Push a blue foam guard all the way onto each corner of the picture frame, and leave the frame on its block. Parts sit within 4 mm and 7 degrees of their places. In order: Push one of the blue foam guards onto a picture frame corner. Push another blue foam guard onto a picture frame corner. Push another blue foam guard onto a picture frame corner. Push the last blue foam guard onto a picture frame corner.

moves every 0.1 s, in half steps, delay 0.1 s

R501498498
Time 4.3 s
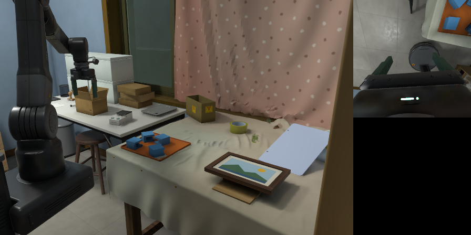C518 R386582585500600500589500455110e375473507

B502496497
B508487490
B517475480
B524463471
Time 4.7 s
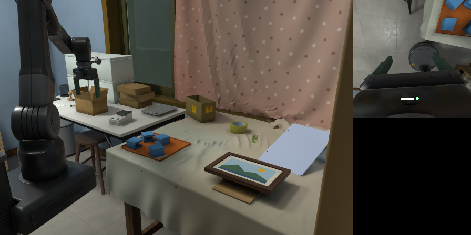C518 R392581584500600500588500453110e379473507

B529455465
B531450462
B531450461
B529453463
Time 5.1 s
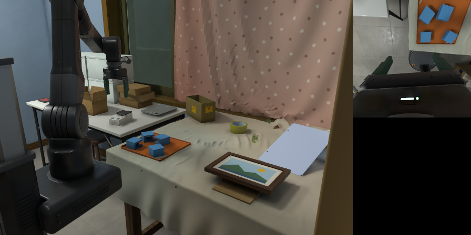C518 R429581584500600500583500444110e405473508

B525460468
B519470476
B511482486
hold
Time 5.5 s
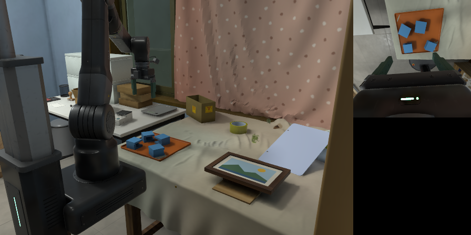C518 R458581579500600500578500437110e429473506

hold
hold
hold
hold
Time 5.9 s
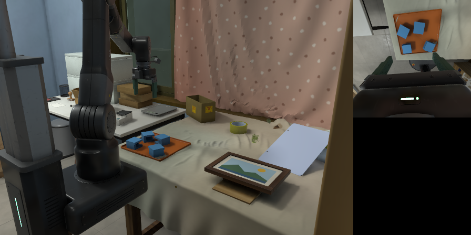C518 R458581579500600500577500437110e431473506

hold
hold
R500510504500492500460
R499522511500482500500
R500544521500466500500
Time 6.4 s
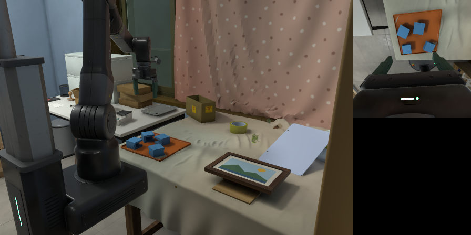C518 R458582580500600500579500439110e432474507

R499560530500452500500
R499574538500444500500
R498578540500440500500
R498580540502438501500
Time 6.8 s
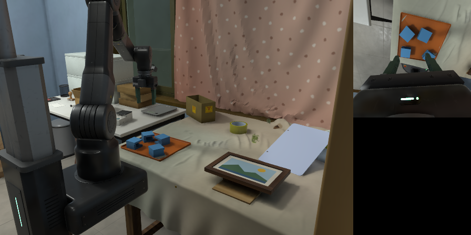C518 R458594586500600499594500467070e433478518

R498578540502440501500
R499574538502442501500
R499568534501446498500
R500550525501460498500
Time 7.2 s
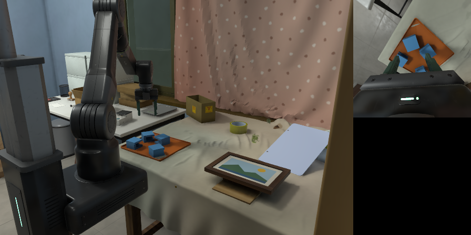C518 R458611595499600499599501511070e434488534

R499530513502476501500
R500512504502488501500
hold
hold
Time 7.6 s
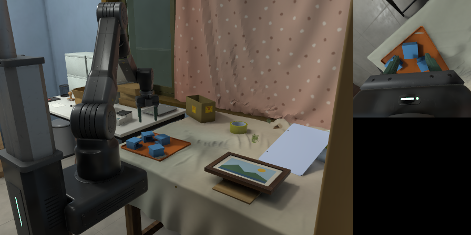C518 R458619599500600499595500532070e435493540

hold
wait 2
R500496496
hold
hold
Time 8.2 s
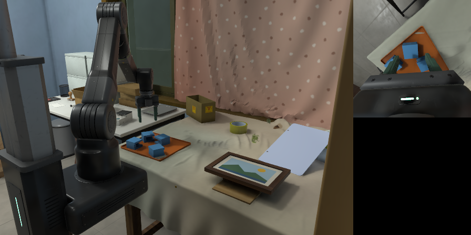C518 R458619599500600500595500532070e435493540

hold
R500508496
R499520490
R497538485
R497554485
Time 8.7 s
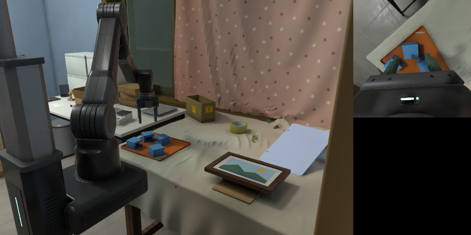C518 R458621598500600499595500532070e435494541

R496558486500498500500
R499552490
R498538495
R500526496503500499466
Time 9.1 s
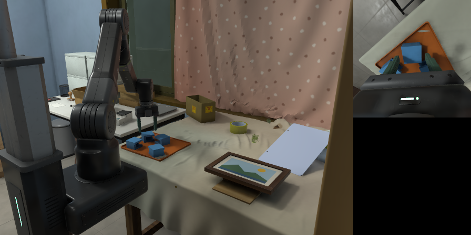C518 R457633596500600499595500533070e435499547

R499512497
R499502497500500500500
R501498498
hold
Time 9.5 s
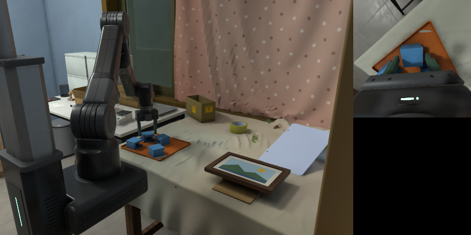C518 R457637596500600500595500533070e435501549

hold
R501498498
R501490498
R499474497
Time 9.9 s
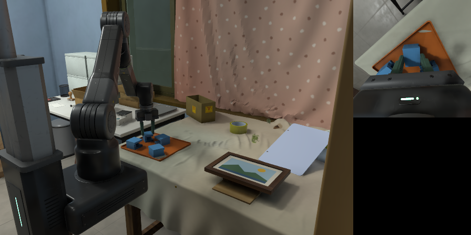C518 R457636596500600500595500533042e435501549

R501446494500498500500
R506422485500494500500
R524418458500490500500
R540426429500486500500
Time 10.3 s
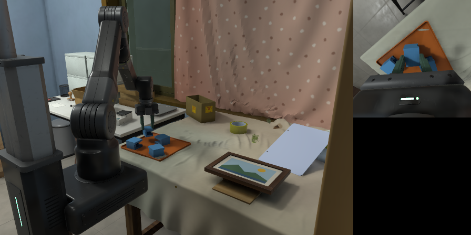C518 R458626595500600500594500534039e435495542

R554450404500484500500
R561476392500484500500
R563492389500484500500
R564498387500482500500
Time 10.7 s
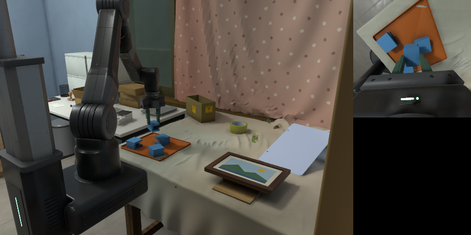C518 R468615576500600500590500544039e440484527

R564500387500482500500
R564500387498484499500
R564500387498484499500
R564500387499482497500
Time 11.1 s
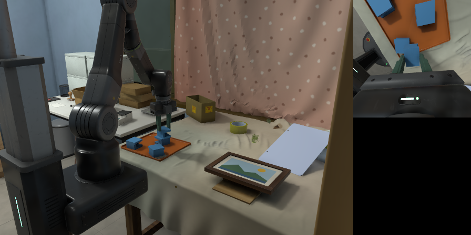C518 R481615552499600501583500555039e447479515

R564500387499482497500
R564498387498484499500
R564500387498484499500
R564502387498482499500
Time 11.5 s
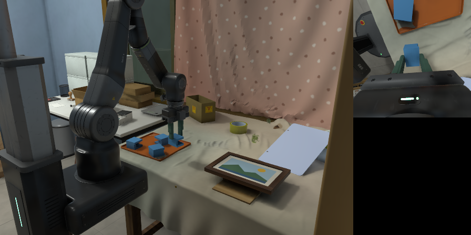C518 R495615528499600501576500565039e454477505

R563510389498482499500
R561522397498484499500
R544544426498490499500
R525560457
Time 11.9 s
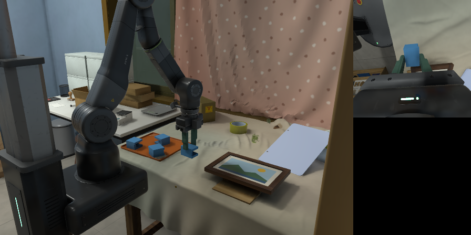C518 R508617505499600501567500574039e465478496

R510554483
R503536495
R498518499
hold
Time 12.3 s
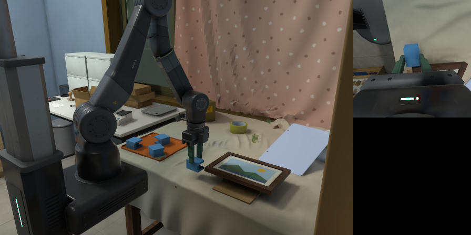C518 R511628499499600500566500575039e476484499

hold
R499498502
hold
hold
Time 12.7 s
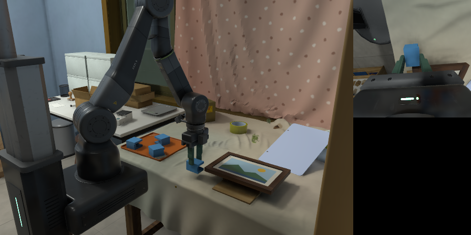C518 R511629500500600500566500575039e477484499

R497500501
R496500502
hold
hold
hold
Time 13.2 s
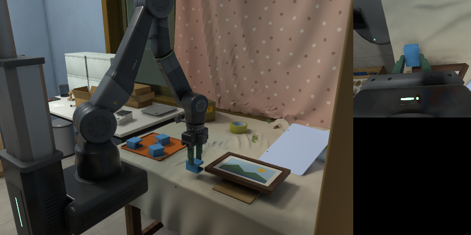C518 R511629500500600500566500575039e477484500

R505498496
R512496491
R513496489
R513498489
R514498487
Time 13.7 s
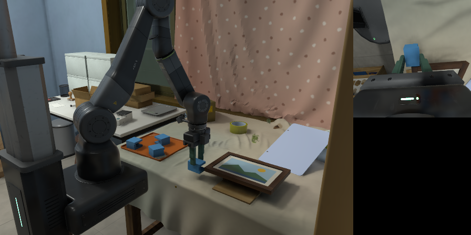C518 R513629498500600500566500575039e478484498

R516498484
R516498484
R516500484
hold
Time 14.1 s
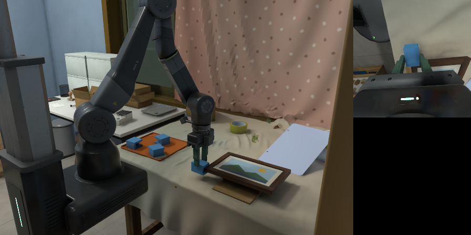C518 R516629495499600500566501575039e480485496

R504498498
hold
hold
R501498494
